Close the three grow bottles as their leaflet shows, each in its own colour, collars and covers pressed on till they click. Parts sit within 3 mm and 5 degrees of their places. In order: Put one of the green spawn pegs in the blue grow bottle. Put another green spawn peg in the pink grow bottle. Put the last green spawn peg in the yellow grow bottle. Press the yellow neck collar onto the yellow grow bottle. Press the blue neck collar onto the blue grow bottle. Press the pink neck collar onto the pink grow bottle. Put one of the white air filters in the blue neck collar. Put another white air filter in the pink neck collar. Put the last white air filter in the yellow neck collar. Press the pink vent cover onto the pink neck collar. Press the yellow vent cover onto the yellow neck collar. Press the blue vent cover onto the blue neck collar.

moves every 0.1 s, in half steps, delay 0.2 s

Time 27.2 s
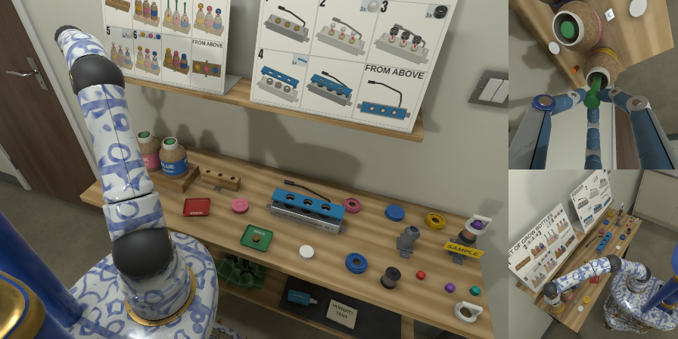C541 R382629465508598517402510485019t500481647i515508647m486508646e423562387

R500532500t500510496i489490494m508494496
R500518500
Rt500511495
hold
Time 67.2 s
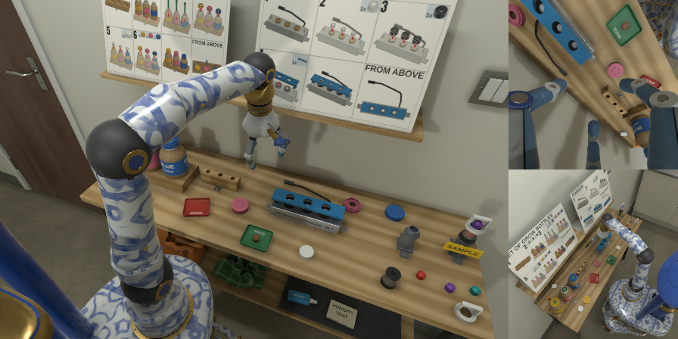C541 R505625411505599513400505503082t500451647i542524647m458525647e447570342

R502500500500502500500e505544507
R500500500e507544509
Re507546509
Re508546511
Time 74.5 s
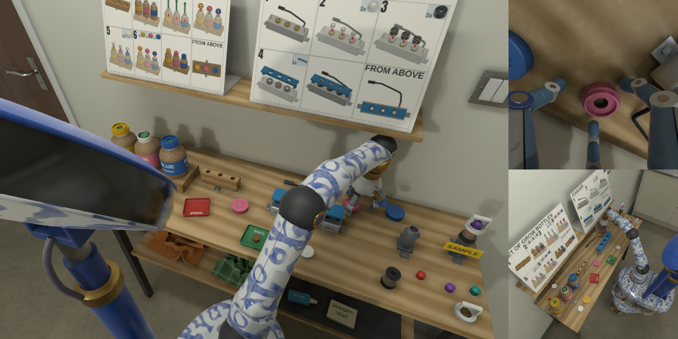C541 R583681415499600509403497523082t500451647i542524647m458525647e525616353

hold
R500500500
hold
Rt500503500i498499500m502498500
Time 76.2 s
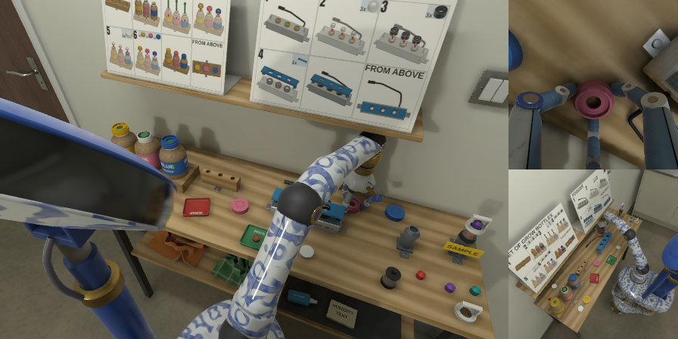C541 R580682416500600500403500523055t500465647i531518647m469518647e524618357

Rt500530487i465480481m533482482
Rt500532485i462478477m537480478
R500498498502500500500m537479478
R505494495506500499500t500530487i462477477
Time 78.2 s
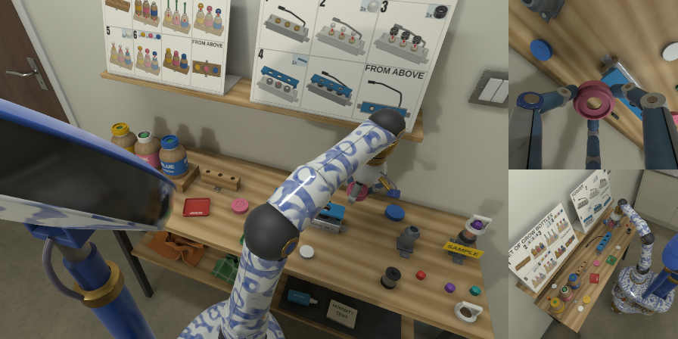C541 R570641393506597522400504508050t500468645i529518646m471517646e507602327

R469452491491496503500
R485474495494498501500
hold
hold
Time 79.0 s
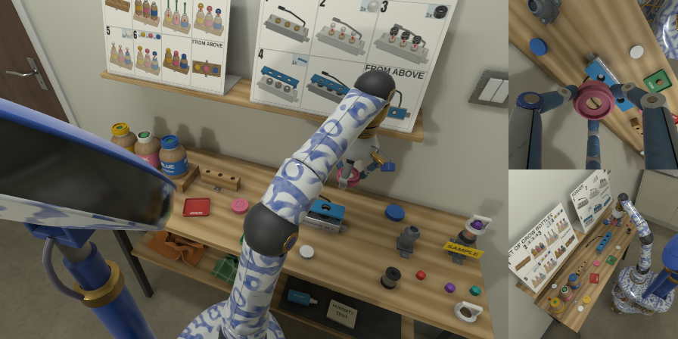C541 R560626389505599513400505504050t500468645i529518646m471517646e507602329

R500502500e494488497
Re489476490
Re488466486
Re488462486
Rm538480477e488460486
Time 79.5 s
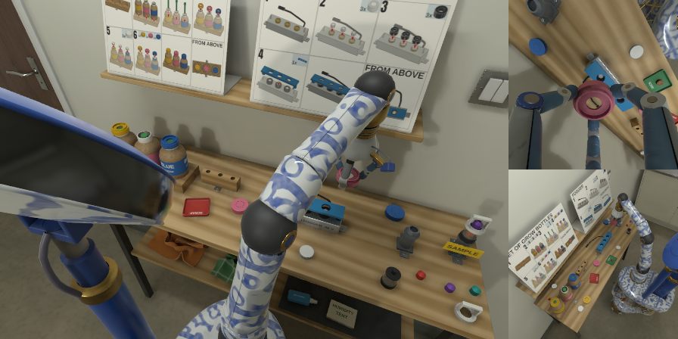C541 R560626389505599513400505504050t500468645i529518646m471517646e506600329

R500498500e490462486
Re494466489
R500498500e495474493
Re497486495
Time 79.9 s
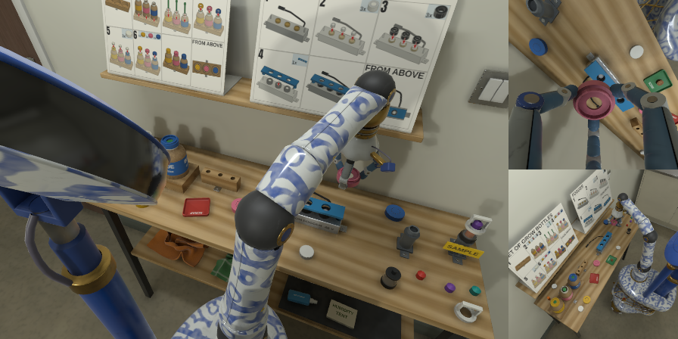C541 R560626389505599513400505504050t500468645i529517646m471517646e504592326

hold
hold
hold
B500501500
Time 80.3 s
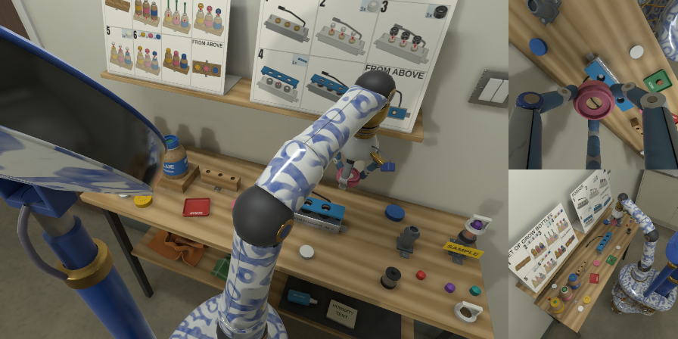C541 R560626389505599513400505504050t500468645i529517646m471517646e503589325

B500506500
B500514500
B500522500
B500530500
B500536500
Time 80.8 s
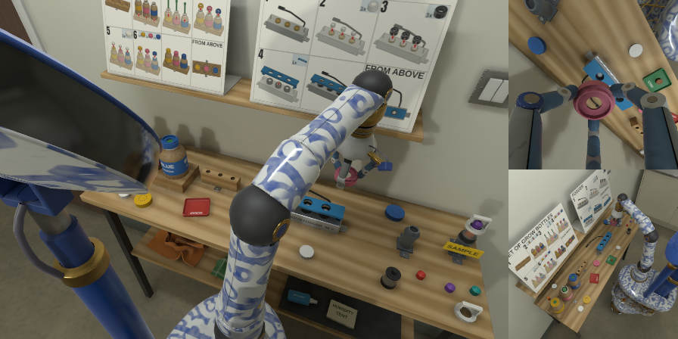C541 R558626390505599513400504504050t500468645i529517646m471517646e501589326

B500542499
B501548499
B501553500
B500556500
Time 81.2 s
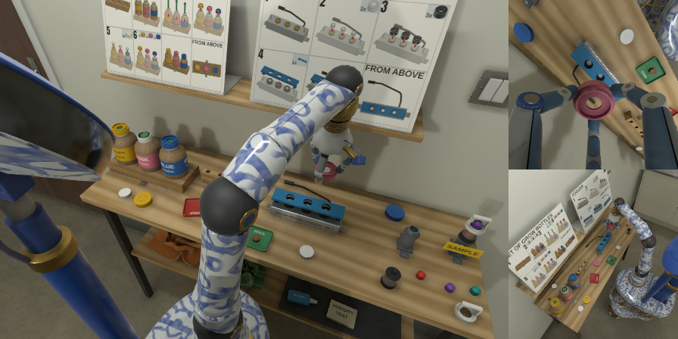C541 R544626395505599513400504504050t500468645i529517646m472517646e487589331

B500558499
B500559499
B500558500
B500556500
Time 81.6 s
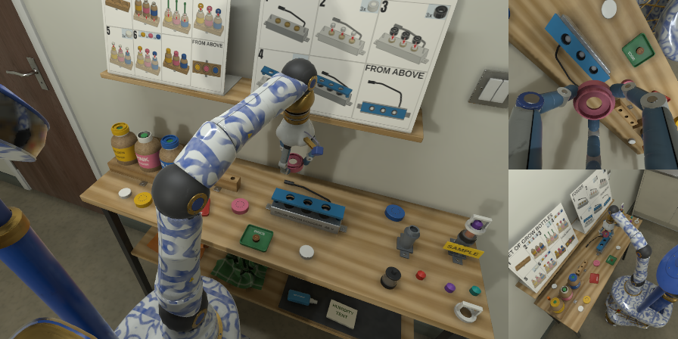C541 R523626403505599513400505504050t500468645i529517646m472517646e466589339

B501554500
B501550499
B500545499
B500540500
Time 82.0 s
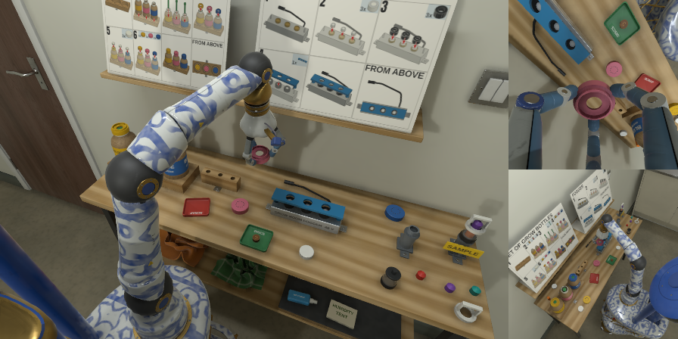C541 R501626412505599513400505504050t500468645i529517646m472517646e444589348

B500533500
B500526500
B500518500
B500510500
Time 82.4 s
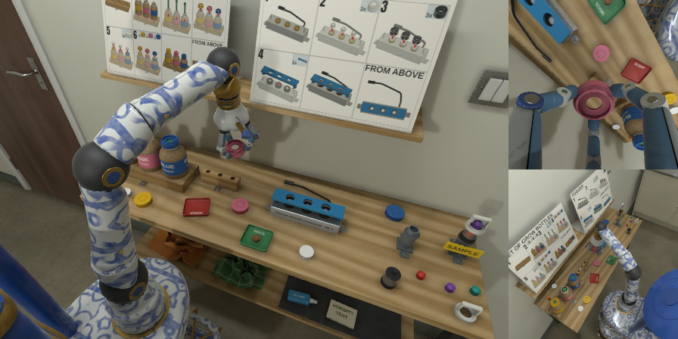C541 R485626419505599513400505504050t500468645i529517646m472517646e428589354

hold
hold
hold
hold
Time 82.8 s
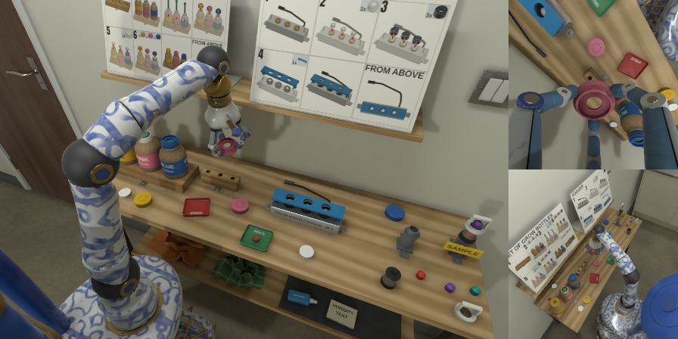C541 R480626420505599513400505504050t500468645i529517646m472517646e423589356

R478500509500498500500
R452502521498496500500
R424502532496494501500
R408502540496494501500
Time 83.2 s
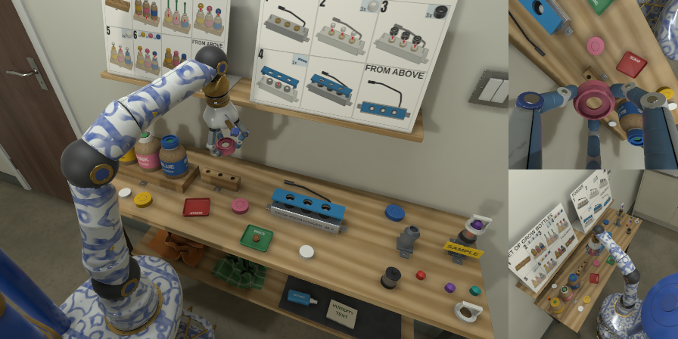C541 R477626421505599513400505503050t500468645i529517646m472517646e423589356

R398502544496492501500
R396502544498492502500t500529488i461479477
R393504545495492503500
R396504544495492503500
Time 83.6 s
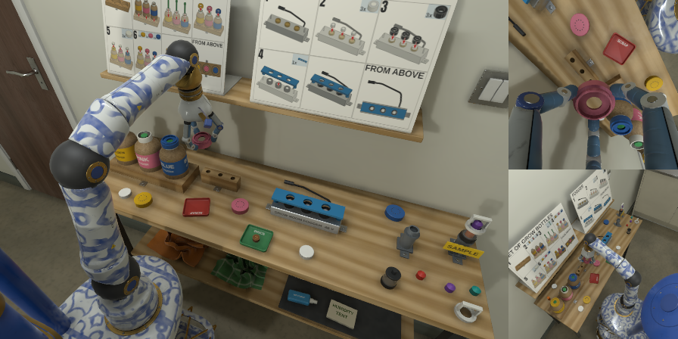C541 R458626429505599510400505498050t500468645i529517646m472517646e419588354

R393504545495492503500
R395502546497492504500
R395504548495492503500
R397504548495492503500
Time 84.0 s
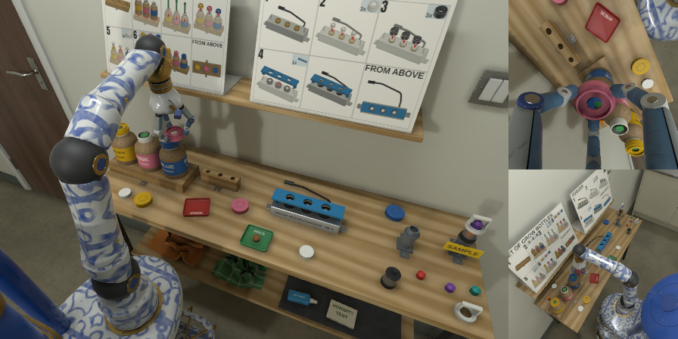C541 R436627439503600507400504493050t500468646i529518646m471517646e417588358

R401502551495492503500
R408502552495492503500
R426504547495494503500
R448504536495496503500
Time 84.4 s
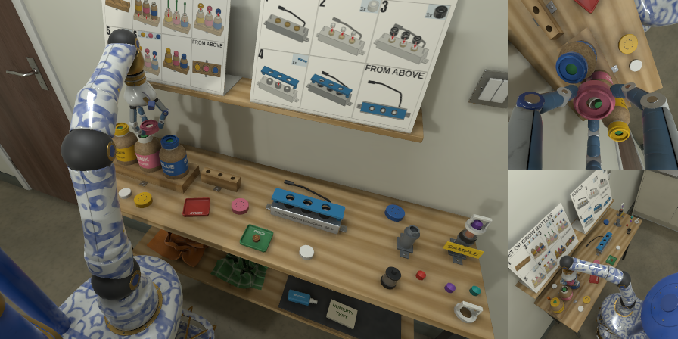C541 R414628449502600503401502487050t500468646i529518646m471517646e416591368

R473500518
R491500507
hold
R502500500
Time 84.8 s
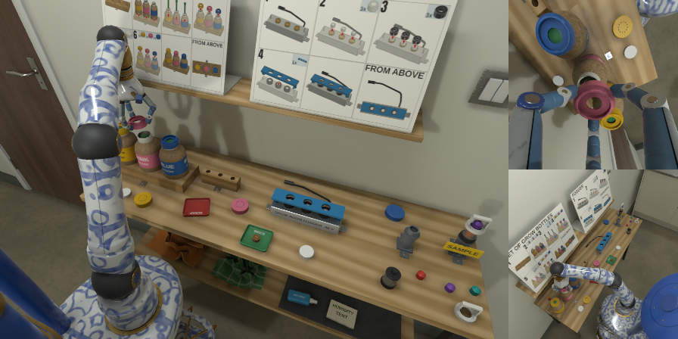C541 R405628455500600500401500484050t500468646i529518646m471517646e415595380

hold
hold
R503518505
R506536511
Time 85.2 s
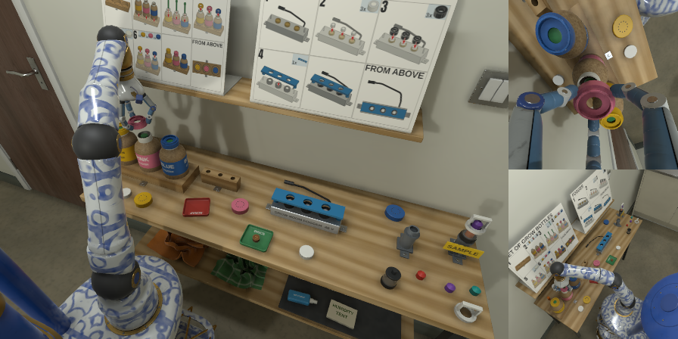C541 R405628455500600500401500484050t500468646i529518646m471517646e415595380

R508548511
R507548509
R505542505
R502534502
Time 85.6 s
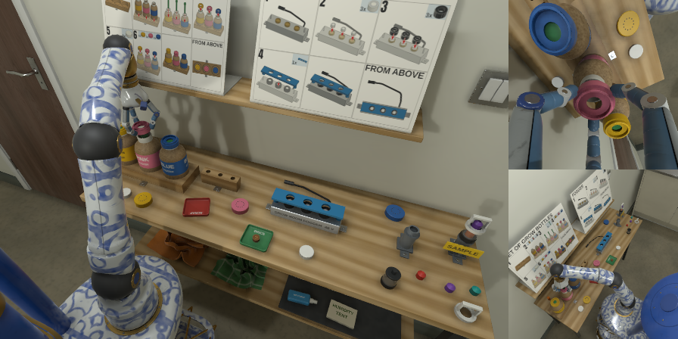C541 R406636457500600500401500484050t500468646i529518646m471517646e415595379

R500528500
R500524500
R500524500
R500530500
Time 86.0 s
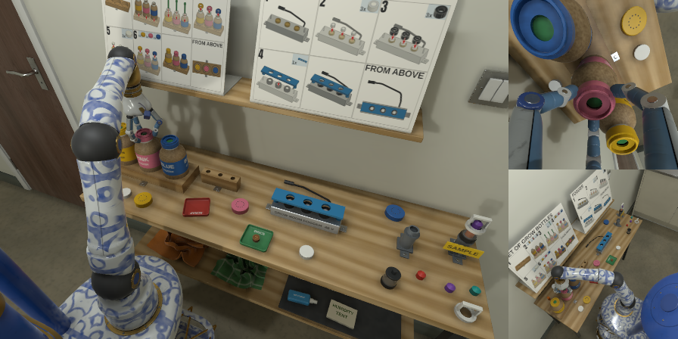C541 R406642457500600500401500484050t500469646i529518646m471517646e416594378

R502530502t500529486i463477477m536479478
R502526502
R502516502
R502506502
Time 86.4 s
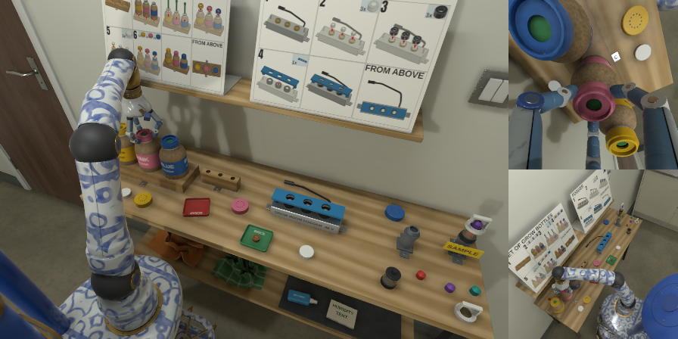C541 R406643457500600501401500484050t500469645i529518645m471517645e416594377

R502506502
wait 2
R502504502t500516495i479488493m520488493
Rt500501500i499500500m501500500
R500502502t500499500i501500500m499500500
Rt500498500m499500500
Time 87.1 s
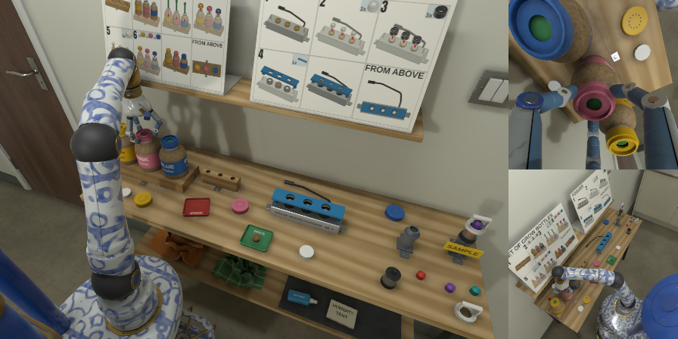C541 R406643457500600500401500484051t500468645i529518645m471517645e416594377

Rt500498500i501500500m499500500
R502498500t500498500m498501500
R502480498t500492500i505503500m494503500
R503462494t500493501i506503501m494503501
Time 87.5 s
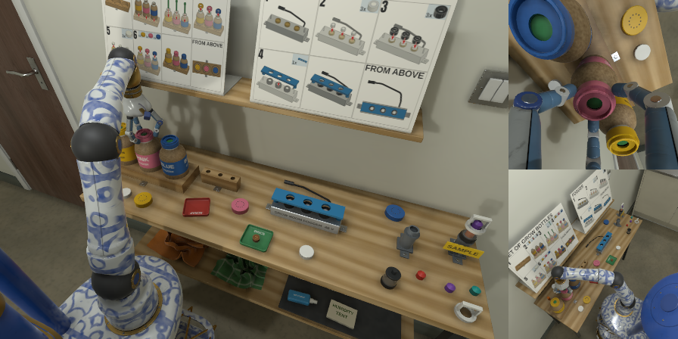C541 R406643457500600500401500484056t500466646i532519646m469518646e416594377

R512450476504502499500t500494501m496502501
R527450456506504499500i502501501
R553460438506506499500
R574476433504508499500i500499500
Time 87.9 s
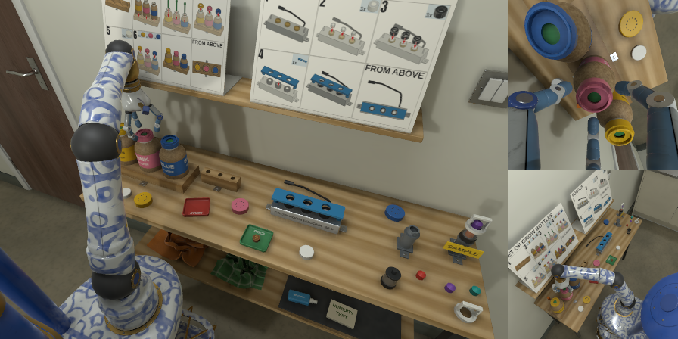C541 R407637456500600501401500485069t500458646i537522647m464521646e416593376

R586490431502510500500
R590500434502510500500
R592508436500510500500
R593514438498510500500
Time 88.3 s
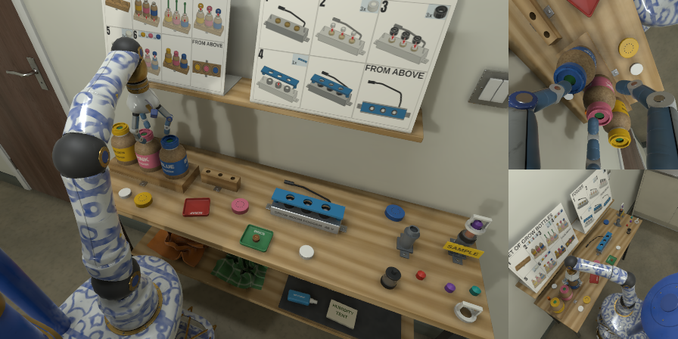C541 R421631442500600505400501490070t500457647i538522647m463521646e416589360

R593520440498510500500
R593524442498512500500
R593528442498512500500
R592532444496510499500
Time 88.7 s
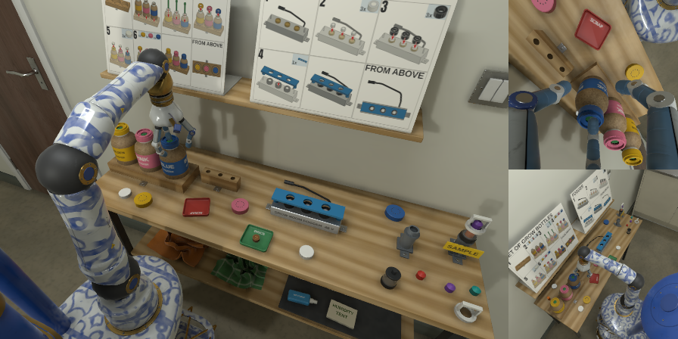C541 R440634429500600506400500498070t500457647i538521647m463521646e415588350

R590534446496510499500
R592536446498510498500
R592536444498510498500
R590536444496510497500
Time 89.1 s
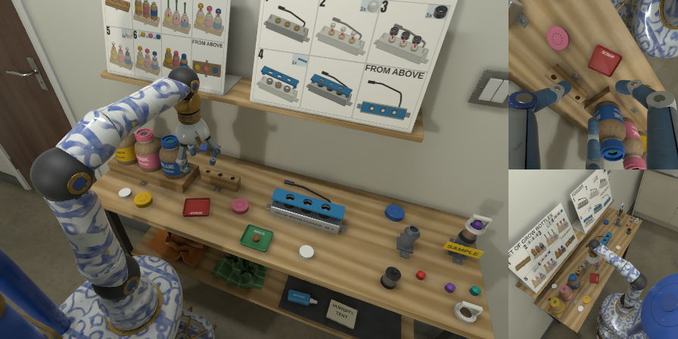C541 R460640417499600505400499505070t500457647i538521647m463521646e416587347

R590536446496512499500
R592536446498512500500
R592536446498510498500
R590536446498510498500
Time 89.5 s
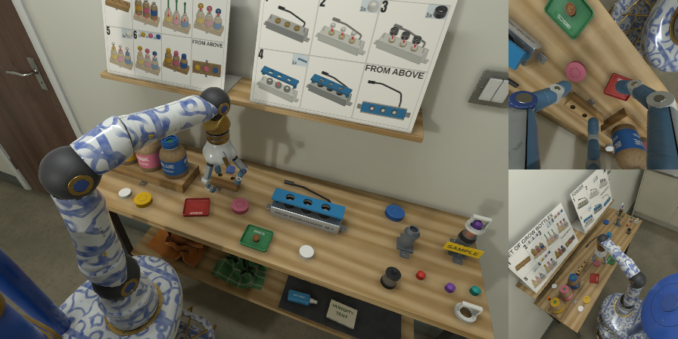C541 R479648406500600503401499513070t500457647i538521647m463521646e419588348

R590536446498510498500
R592536446498510500500
R592536446496510497500
R592536446496512497500
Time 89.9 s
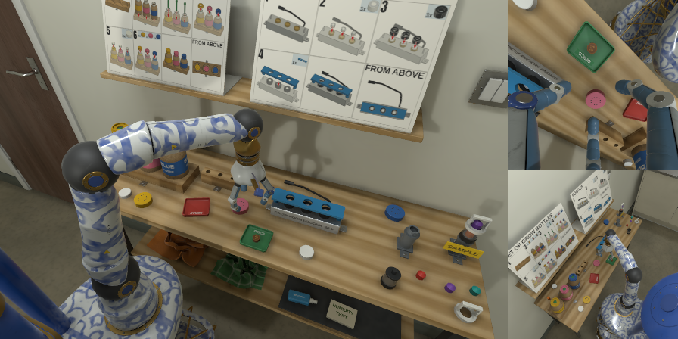C541 R498656394500600503402499520070t500457647i538521647m463521646e426589354

R590536446498512498500
R592536446498510500500
R590536448498510498500
R585534451498510498500
